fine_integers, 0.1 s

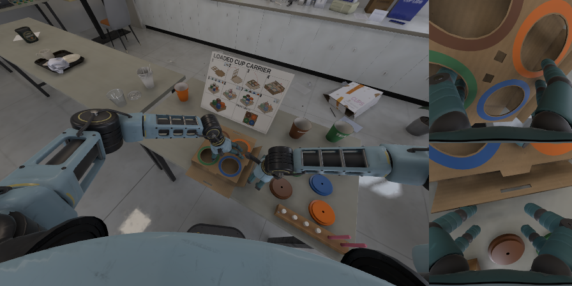R 375 -154 43, 21 3 -98, 84 -51 17, 64, tips 19 -40 124, 19 40 124, -19 40 124, -19 -40 123. L 452 -19 36, 4 -32 -94, 12 -94 33, 112, tips 19 66 131, 19 -66 131, -19 -67 131, -19 66 131. Base. Head 6 56. Camera 121 6 631, 55 6 -83, 10 -100 0
37485,-15425,4344,26481,15034,3046,6381,1870,-3968,12390,1857,4033,12393,-1857,3998,12355,-1857,-3956,12340,45163,-1902,3643,28029,1774,276,11170,1861,6650,13084,1857,-6559,13110,-1857,-6650,13128,-1857,6621,13100,0,0,0,998,9801

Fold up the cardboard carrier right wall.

38403,-13585,4995,26569,14848,3241,6433,1897,-4028,12423,1857,4009,12402,-1857,4021,12356,-1857,-3962,12331,45075,-2063,2600,27508,1830,338,11170,1861,6639,13089,1857,-6241,13223,-1857,-5570,13409,-1857,6623,13100,-2,-17,-4,996,9800
